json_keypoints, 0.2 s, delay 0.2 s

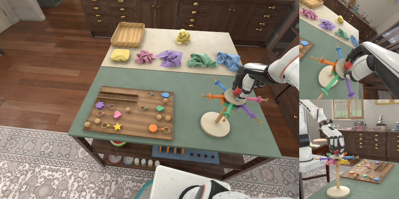R 530 -105 1089, 0 0 -100, 100 -5 0, 39, tips 21 37 177, 34 96 178, 9 97 178, -14 57 94, -31 55 84. Base. Camera 13 175 1588, 60 15 -79, 25 -97 0
{"arm": {"points": [529.1, -104.6, 1209.2, 500.3, -103.6, 1089.1, 558.9, -106.6, 1089.3], "thumb": [21.5, 36.5, 176.9], "index": [33.8, 96.3, 178.2], "middle": [9.3, 96.9, 178.1], "ring": [-13.8, 57.1, 94.0], "little": [-30.6, 55.2, 84.4]}, "base": [0.0, 0.0, 0.000]}

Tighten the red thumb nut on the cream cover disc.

{"arm": {"points": [529.0, -105.7, 1210.1, 502.9, -114.9, 1089.6, 558.7, -95.6, 1090.6], "thumb": [21.6, 36.5, 177.0], "index": [33.9, 95.9, 178.2], "middle": [8.8, 96.8, 177.6], "ring": [-13.9, 57.2, 94.0], "little": [-30.4, 55.2, 84.4]}, "base": [-0.1, -0.1, 0.000]}
